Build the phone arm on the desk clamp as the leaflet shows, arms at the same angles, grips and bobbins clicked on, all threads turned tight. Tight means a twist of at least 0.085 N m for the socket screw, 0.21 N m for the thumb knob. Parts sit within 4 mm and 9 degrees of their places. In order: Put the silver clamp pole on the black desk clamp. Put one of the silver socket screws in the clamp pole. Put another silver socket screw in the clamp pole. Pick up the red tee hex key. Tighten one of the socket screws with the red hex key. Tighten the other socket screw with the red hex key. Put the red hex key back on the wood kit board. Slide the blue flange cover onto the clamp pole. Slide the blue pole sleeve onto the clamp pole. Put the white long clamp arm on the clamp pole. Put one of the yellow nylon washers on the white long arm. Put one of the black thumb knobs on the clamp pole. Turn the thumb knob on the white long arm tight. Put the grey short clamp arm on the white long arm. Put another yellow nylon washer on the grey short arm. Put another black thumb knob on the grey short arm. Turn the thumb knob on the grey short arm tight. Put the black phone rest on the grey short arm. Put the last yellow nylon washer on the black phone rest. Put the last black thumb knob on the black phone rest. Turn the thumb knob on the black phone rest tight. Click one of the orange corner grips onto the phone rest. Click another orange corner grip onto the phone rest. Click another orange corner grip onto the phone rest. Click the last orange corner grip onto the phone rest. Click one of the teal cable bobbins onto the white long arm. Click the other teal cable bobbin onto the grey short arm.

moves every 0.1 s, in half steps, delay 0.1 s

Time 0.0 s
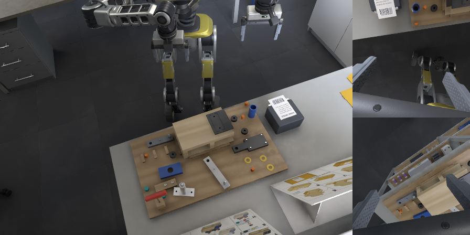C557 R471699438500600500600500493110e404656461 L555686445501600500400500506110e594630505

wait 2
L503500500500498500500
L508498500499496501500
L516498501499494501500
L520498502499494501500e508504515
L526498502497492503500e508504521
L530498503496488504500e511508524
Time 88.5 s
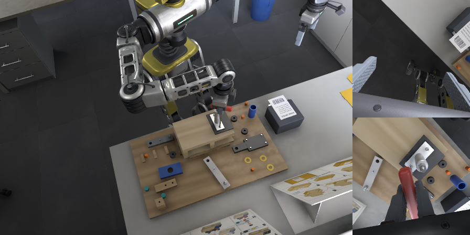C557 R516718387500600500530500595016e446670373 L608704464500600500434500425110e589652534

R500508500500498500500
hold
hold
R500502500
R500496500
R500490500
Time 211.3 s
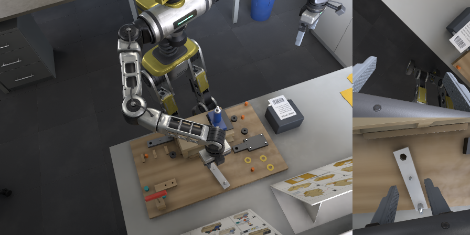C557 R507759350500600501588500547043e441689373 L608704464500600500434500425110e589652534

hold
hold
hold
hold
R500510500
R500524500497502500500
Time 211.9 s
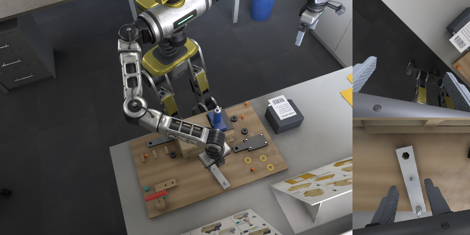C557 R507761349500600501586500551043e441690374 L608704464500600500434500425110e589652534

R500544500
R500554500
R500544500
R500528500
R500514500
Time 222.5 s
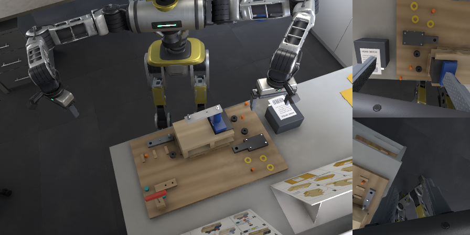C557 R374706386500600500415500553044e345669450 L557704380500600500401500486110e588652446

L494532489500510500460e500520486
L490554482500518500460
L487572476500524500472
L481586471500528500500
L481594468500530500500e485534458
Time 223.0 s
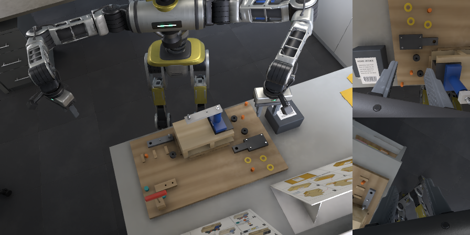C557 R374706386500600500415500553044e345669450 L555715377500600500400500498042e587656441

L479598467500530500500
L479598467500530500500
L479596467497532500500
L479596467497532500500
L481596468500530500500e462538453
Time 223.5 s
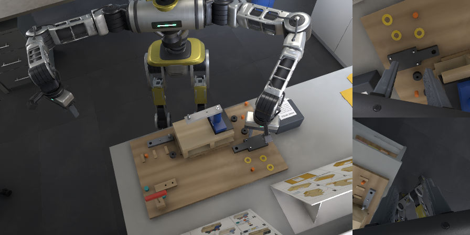C557 R374706386500600500415500553044e345669450 L550739369500600501403500524042e581665429

L481594468500530500500e458536455
L484588471497528500500
L487578476497522500500
L491558483500514500500
L494538489500508500500
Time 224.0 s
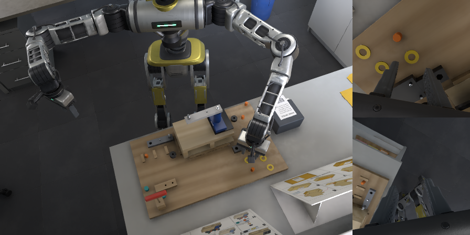C557 R374706386500600500415500553044e345669450 L545766360500600500414500550042e571677418

L498518496
hold
hold
hold
hold
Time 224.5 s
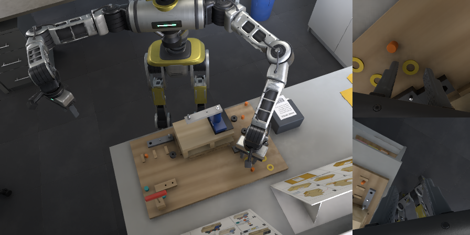C557 R374706386500600500415500553044e345669450 L544771359500600500416500554042e568680416

L500510500
L501518501497500500500
L501516501
hold
hold
L500500500500500500497
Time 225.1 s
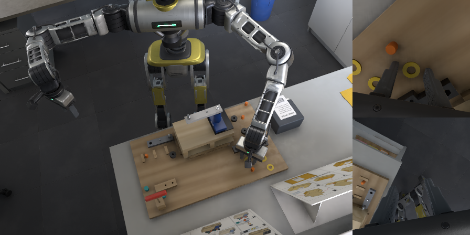C557 R374706386500600500415500553044e345669450 L544774359500600499416501553042e568681416

hold
hold
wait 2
L500500500500500500497
hold
L500500500500500500497
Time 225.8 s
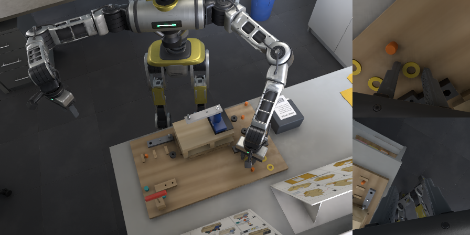C557 R374706386500600500415500553044e345669450 L544774359500600499416501554036e568681416

hold
L500500500500500500497
hold
L500500500500500500497
hold
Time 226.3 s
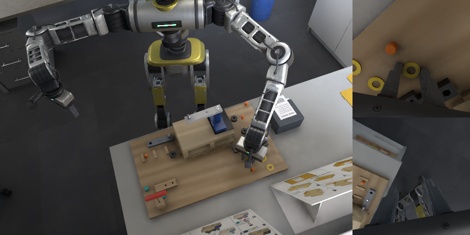C557 R374706386500600500415500553044e345669450 L544774359500600499416501554027e568681416

L500500500500500500497
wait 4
L500488500
L500474500
L500452500
L499432501e514460508
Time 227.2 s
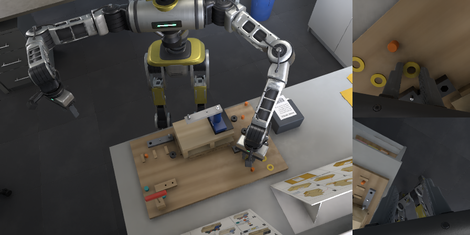C557 R374706386500600500415500553044e345669450 L544770359500600499416501554027e569680417

L495416506500504500500e517454514
L486412515501510501500e519452518
L477416530503518500500
L466422542500524500500
L461430553500528500500
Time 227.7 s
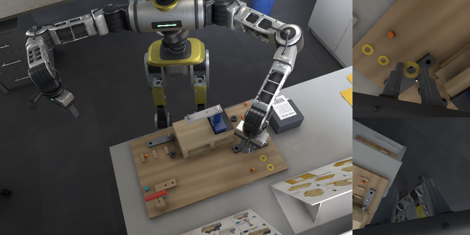C557 R374706386500600500415500553044e345669450 L540747364500600499421500562027e574668421

L455432559500532500500
L451432561501534499500
L451432561503534500500e506466517
L451434561501534501500e503464517
L451436561501534501500
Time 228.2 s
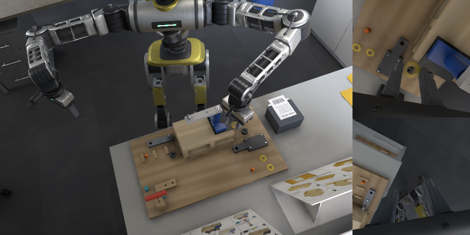C557 R374706386500600500415500553044e345669450 L528729380500600499443501582027e579660428

L452440559501534499500
L455448554501530499500
L464472543501524501500
L474496530501518501500
L486514517501510501500
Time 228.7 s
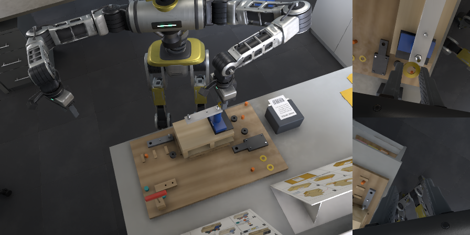C557 R374706386500600500415500553044e345669450 L517717394500600499467501594027e579653430

L493520507
L497516503
L500506500
hold
hold
L499502499
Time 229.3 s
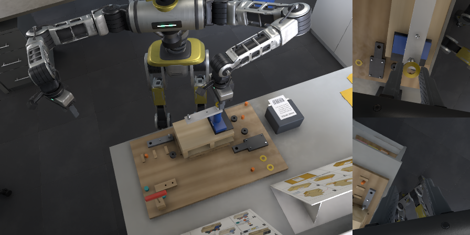C557 R374706386500600500415500553044e345669450 L515720395499600500470500595027e578654430

L496506496
L493514496
L494520497
L496520499
L499516499
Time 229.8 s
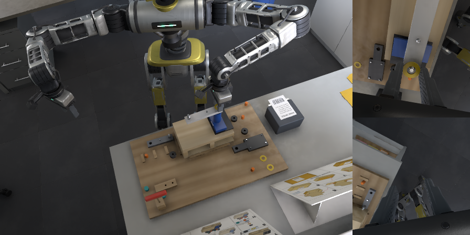C557 R374706386500600500415500553044e345669450 L514723394499600500470500595027e577655428

L500510500
L500504500
hold
hold
L500502500500500500515
hold
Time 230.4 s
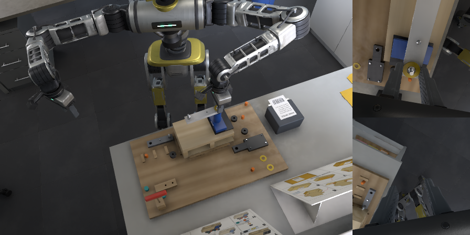C557 R374706386500600500415500553044e345669450 L514725394500600499470500595027e577656427

hold
hold
L500490500
L500476500
L504464498500498500500e502480510
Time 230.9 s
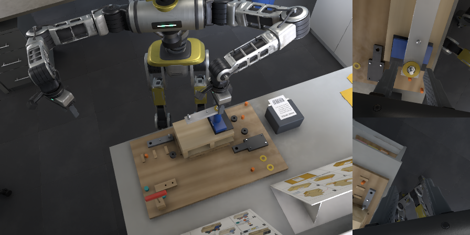C557 R374706386500600500415500553044e345669450 L514724394499600500470500595042e577656428

L514460500500492500500
L528474499500482500500
L548500499501468499500
L566530497501458499500
L576554498500452500500
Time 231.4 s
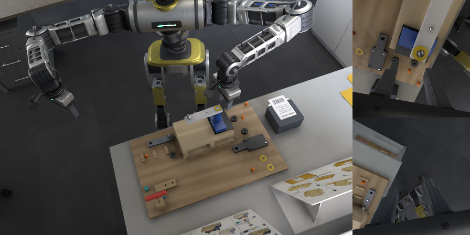C557 R374706386500600500415500553044e345669450 L522718394500600500453500588042e581654433

L579566498500450500500
L578568496500450500500
L569572497501456499500e522528529
L554580498501466499500e516530521
L534588499499478499500e507540504
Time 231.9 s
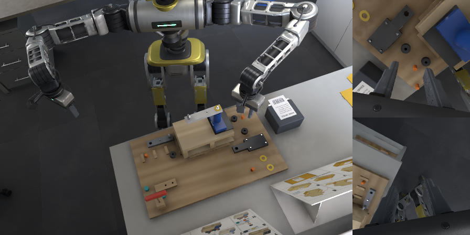C557 R374706386500600500415500553044e345669450 L541735393500600501422500563042e590664443

L518596498499488499500e501536493
L507596498e491526478
L500592500e491534478
L497574500e492532482
L500552500
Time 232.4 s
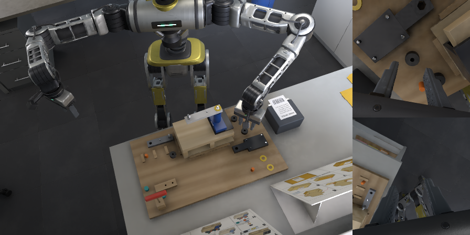C557 R374706386500600500415500553044e345669450 L545762393501600501416500554042e589673440

L500530500
hold
hold
hold
hold
L499510499500500503500
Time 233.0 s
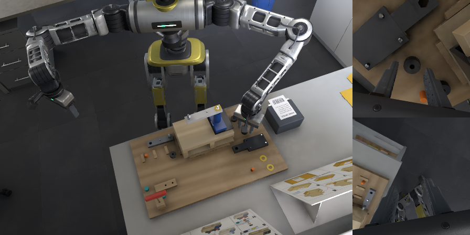C557 R374706386500600500415500553044e345669450 L545768393501600500416501554042e588677438

L497522500
L499526501
L500522500
L500514500
hold
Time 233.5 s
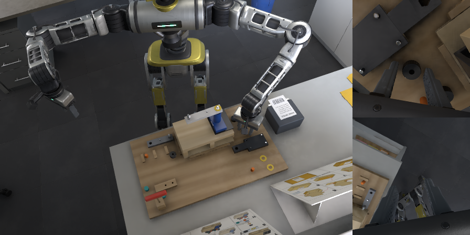C557 R374706386500600500415500553044e345669450 L545772393500600500416500554042e588678437

hold
L500500500500498500496
hold
L500500500500500500496
hold
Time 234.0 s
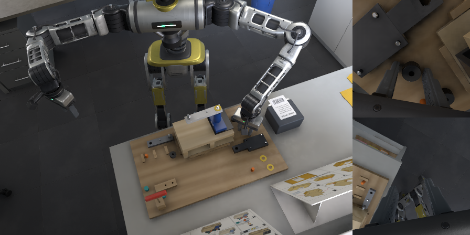C557 R374706386500600500415500553044e345669450 L545773393500600500415500553038e587679437

L500500500500500500496
hold
L500500500500500500496
hold
L500500500500500500496
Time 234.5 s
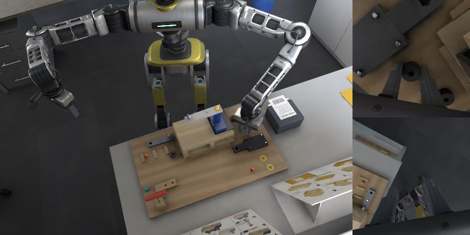C557 R374706386500600500415500553044e345669450 L545773393500600500415500553028e587679437

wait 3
L500488500
L500474500
L500450500
L500432500
L500414500
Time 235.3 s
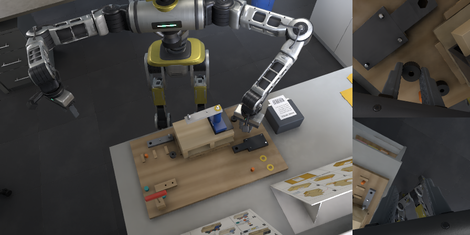C557 R374706386500600500415500553044e345669450 L545765393499600500415500553028e589677439

L497404500500498500500e512470525
L489402500500486500500e505468513
L475408501503472500500
L459414500503454500500
L446418502500440500500
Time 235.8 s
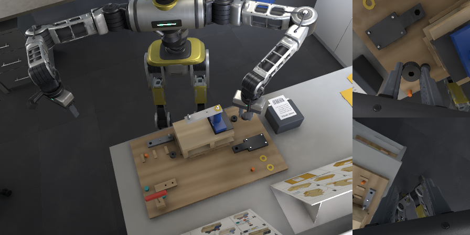C557 R374706386500600500415500553044e345668450 L541740393499600500408499540028e591670444

L438422502500428500500
L434424501501424501500e471458464
L431424501501422501500
L434426501500422500500
L441440502500430500500
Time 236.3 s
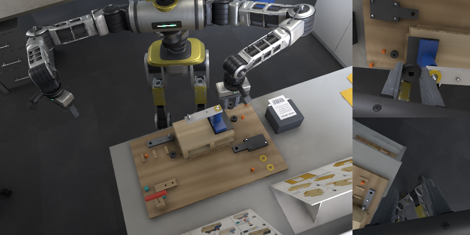C557 R374706386500600500415500553044e345670450 L524719394500600499404500474028e585660435

L452458501501444501500
L469480501501462501500
L482494499500478500500
hold
hold
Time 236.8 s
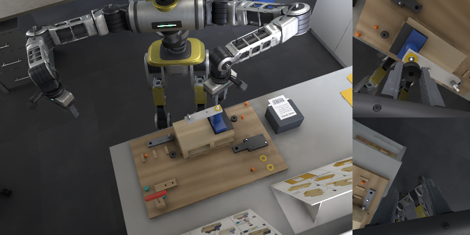C557 R374706386500600500415500553044e345669450 L515711394500600500421500439028e578654429

hold
L499504501
L497510503
L497522503
L497532503e500504497
L499536501499500501500
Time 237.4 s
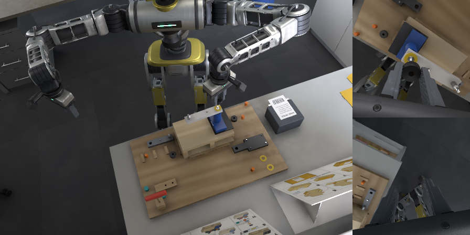C557 R374706386500600500415500553044e345669450 L514714394500600500421500439028e577654428

L500534500
L501528501
L501520501
L500512500
L500508500
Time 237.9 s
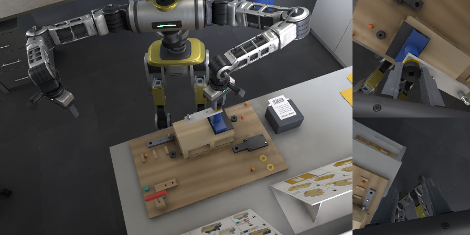C557 R374706386500600500415500553044e345669450 L514722395500600499421499439028e578657428

L500504500
hold
hold
L500502500500548500492
L500502500500596500500
L500502500500614500500e497504497
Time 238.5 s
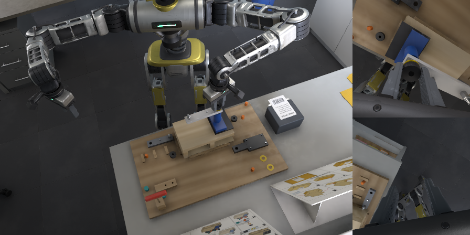C557 R374706386500600500415500553044e345669450 L514723394500600499413499450028e578658427

L500502500500616500500
L500502500500616500500
L500502500499616499500
L500502500499616499500e501506499
L500502500499616499500
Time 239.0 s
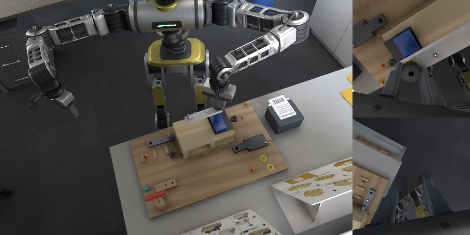C557 R374706386500600500415500553044e345669450 L514723394499600500415499552028e578660427

L500502500499616499500e497502497
L500502500499616499500
L500502500499616499500
L500502500499614499500e501506499
L500502500499614499500
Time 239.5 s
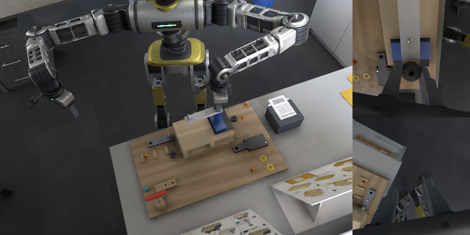C557 R374706386500600500415500553044e345669450 L514723394500600501506499600028e578662427

L500502500499616499500
L500502500499616499500e499502499
L500502500499616501500
L500502500499616501500
L500502500499616499500e504504501
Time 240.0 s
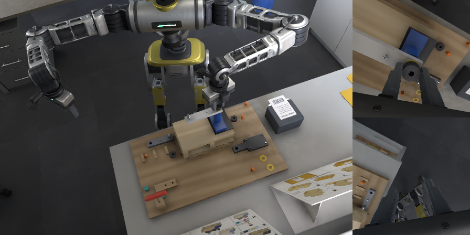C557 R374706386500600500415500553044e345669450 L514723394501600500590499543028e578663426

L500502500500616500500
L500502500499614501500
L500502500499614501500e503504503
L500502500500608500510
L500502500500574500508
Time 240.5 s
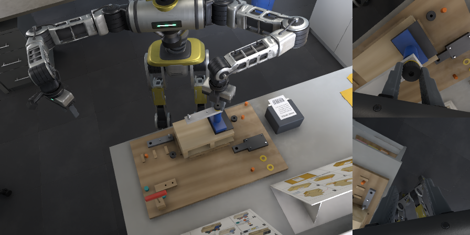C557 R374706386500600500415500553044e345669450 L514723394501600500581499441028e578664426

L500500500500536500500
L500500500500512500500
L500500500
hold
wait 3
L500500500500454500500
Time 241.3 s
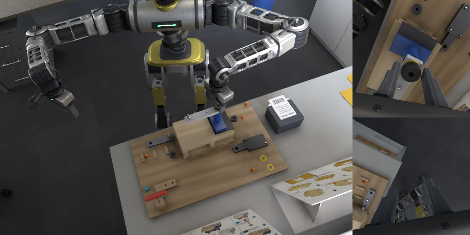C557 R374706386500600500415500553044e345669450 L514723394501600500555499416036e578665426

L500500500499406501500e499492501
L500500500499388501500
L500500500500388500500
L500500500500388500500
L500500500500388500500e497488500
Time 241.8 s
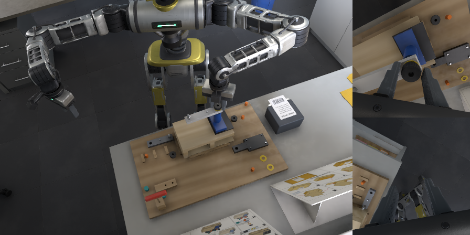C557 R374706386500600500415500553044e345669450 L514723394501600499597499477036e578664426

L500498500500388500500
L500498500500386500500
L500500500500386500500
L500500500500388500500e501494501
L500500500500388500500
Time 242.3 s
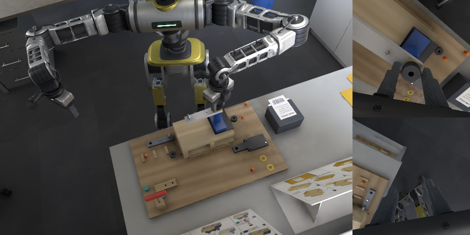C557 R374706386500600500415500553044e345669450 L514723394501600500568499573036e578663426

L500500500500388500500
L500500500499388501500e500492503
L500500500499386501500
L500500500501386501500
L500500500501388501500e499492501
